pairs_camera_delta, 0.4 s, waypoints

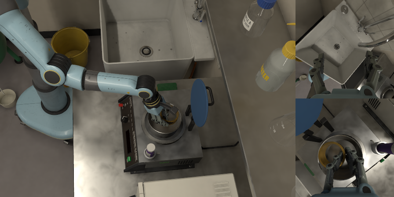R 68 93 1313, 33 58 74, -53 77 -37, 5. L -2 -648 1565, 35 38 86, 73 46 -50, 104. Camera 1378, 6 -45 -89

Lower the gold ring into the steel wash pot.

R: position x=-2 y=+16 z=+32 rotation rx=+0.0 ry=+0.2 rz=-0.1 grip=-5 | L: position x=+0 y=+0 z=+0
